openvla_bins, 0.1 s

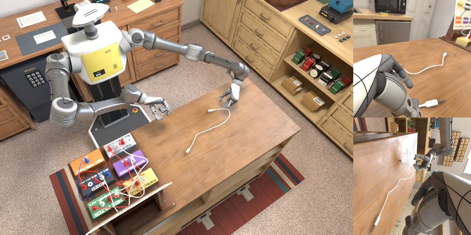R -65 -3 1359, 49 86 11, 79 -50 35, 12, tips 16 31 122, 18 71 124, 6 47 80, -11 44 71. L 278 -87 1540, -66 54 52, -24 -81 54, 12, tips 16 -31 122, 18 -71 123, 7 -47 80, -11 -44 71. Base. Camera 1288, 2 -55 -83

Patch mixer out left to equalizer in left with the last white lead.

128 128 128 128 128 128 29 128 128 128 128 128 128 128 128 128 128 128 128 124 131 130 128 128 128 31 128 128 128 128 128 128 128 128 128 128 128 128 128 128 128
